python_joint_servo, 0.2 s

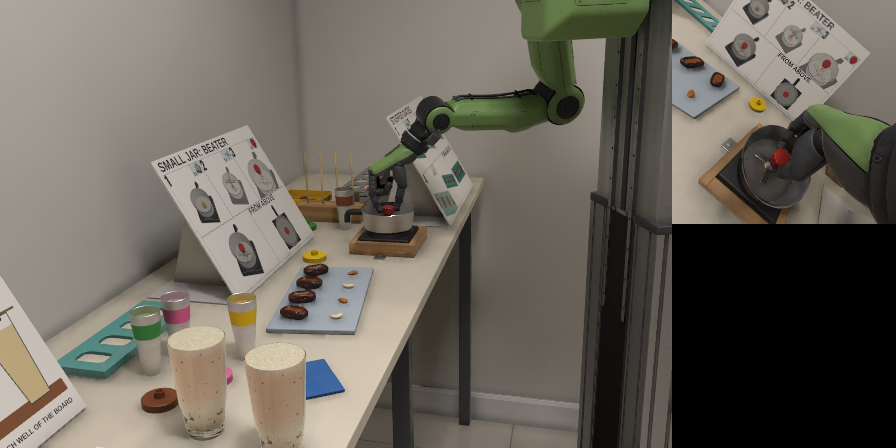R joints -25 17 119 -59 26, 351 -246 93, 0 0 -100, 97 -24 0, 11, tips 7 28 125, 22 63 126, 6 44 72, -10 41 64. Torso joints 905. Base. Camera 621 1272 510, -10 -95 -28, -99 11 -5
arm.servo_j([-0.428, 0.292, 2.074, -1.030, 0.451])
arm.gripper.move(0.011)
arm.move_thumb(0.007, 0.028, 0.125)
arm.move_index(0.022, 0.063, 0.126)
arm.move_middle(0.006, 0.044, 0.072)
arm.move_ring(-0.010, 0.041, 0.064)
torso.move(0.905)
base.move(0.000, 0.000, 0.000)

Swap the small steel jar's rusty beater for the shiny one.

arm.servo_j([-0.428, 0.292, 2.076, -1.033, 0.452])
arm.gripper.move(0.000)
arm.move_thumb(0.018, 0.035, 0.123)
arm.move_index(0.016, 0.057, 0.124)
